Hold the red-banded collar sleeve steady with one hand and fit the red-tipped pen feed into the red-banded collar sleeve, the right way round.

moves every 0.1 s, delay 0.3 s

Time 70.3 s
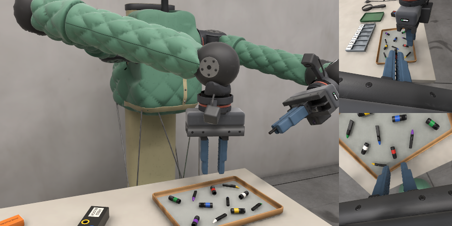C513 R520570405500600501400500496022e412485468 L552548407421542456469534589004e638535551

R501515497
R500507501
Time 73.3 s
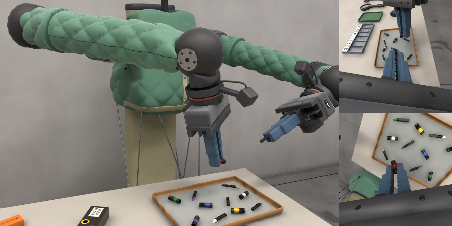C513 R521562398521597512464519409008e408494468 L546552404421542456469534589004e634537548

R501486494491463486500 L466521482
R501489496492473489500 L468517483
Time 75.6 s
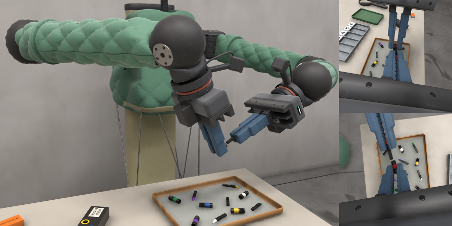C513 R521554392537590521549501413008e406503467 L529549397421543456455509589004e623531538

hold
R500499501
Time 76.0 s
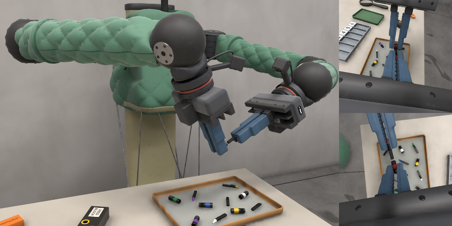C513 R521554393537591521549500413008e406503467 L529549397421543455454508589004e623531538

L500498501
hold
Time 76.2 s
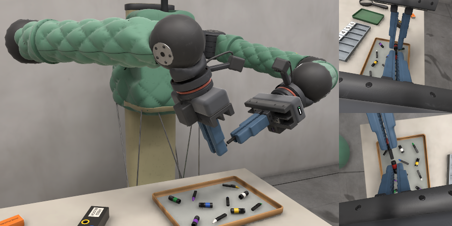C513 R521554393537591521549500413008e406503467 L529549397421543456454508589004e623531538

R500498501
hold
Le491503494
L499499501499501500500
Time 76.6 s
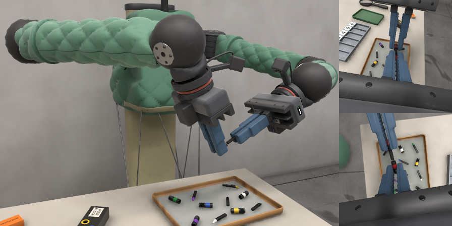C513 R521554393537591521549500413008e406503467 L529549397421543455454508589004e623531538

L499499501
L498500501499500500500
L499498500
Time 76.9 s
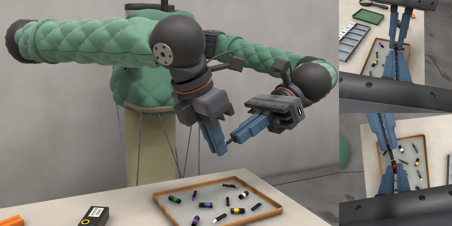C513 R521554392537591521549500413008e406503467 L529549397421543455454508589004e623531538

L498499500
hold
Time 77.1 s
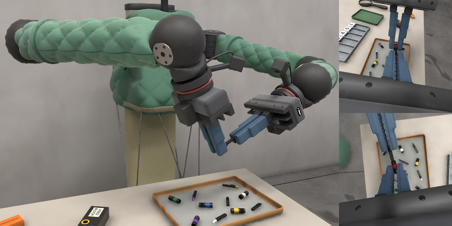C513 R521554392537591521549500413008e406503467 L528550397421543456455509589004e622531538

L498499501
L498499501
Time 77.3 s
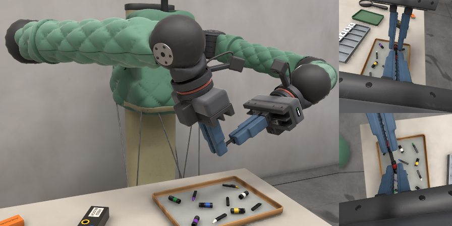C513 R521554392537591521549500413008e406503467 L528550396421542455455509589004e622531538

hold
hold
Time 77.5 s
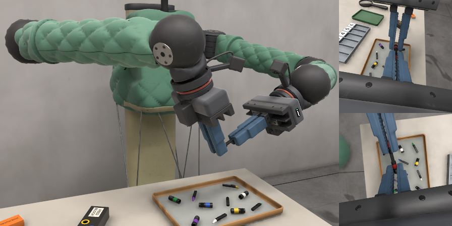C513 R521554392537591521549500413008e406503467 L528550396421542455455509589004e622532538

hold
L498499500
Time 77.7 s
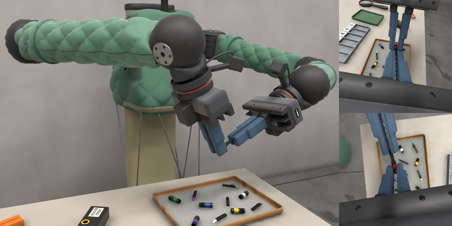C513 R521554392537591521549500413008e406503467 L528550396421542455455509589004e622532537

L497500500
R502497502 L496500499
L495500499
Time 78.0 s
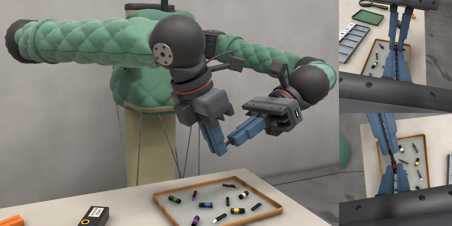C513 R521554392537591521549500413008e406503467 L527550396421542455455509589004e622532537

R503496503 L495501499
L495501499
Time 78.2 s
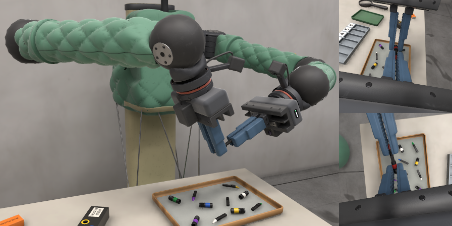C513 R521554392537591521549500413008e406503467 L527550396421542455455509589004e621532537

R504496504 L494501499
R505496505 L494501499
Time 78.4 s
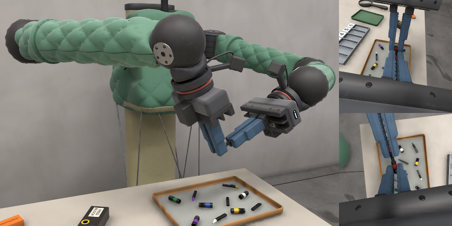C513 R521554392537591520549500413008e406503467 L526551395421542455455509589004e620532537

R505496504
hold
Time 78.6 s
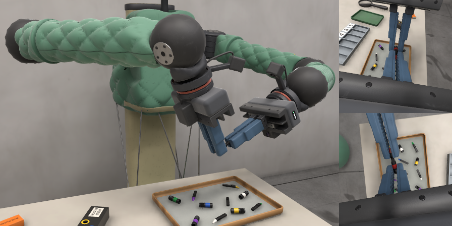C513 R521554392536591520549500413008e406503467 L526551395421542455455509589004e620532536

hold
R503497503 L497500501
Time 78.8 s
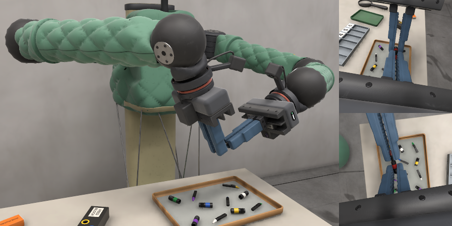C513 R521554392536591520549500413008e406503467 L525551395421542455455509589004e619532536

R502498503 L498499501
R501498502 L499499502
R500498501 L500498502
hold
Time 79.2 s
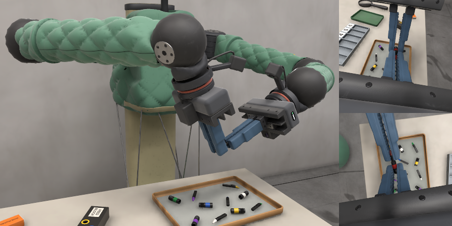C513 R521554392536591520549500413008e406503467 L525551395421542455455509589004e620532536

hold
hold
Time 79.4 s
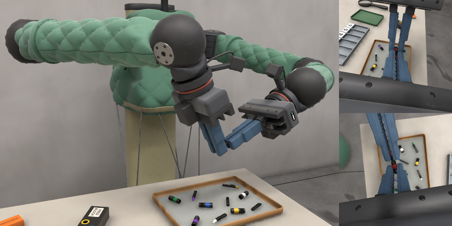C513 R521554393536591521549500413008e406503467 L525551395421542455455509589004e620532536

R501498502 L500498501500500500514
hold
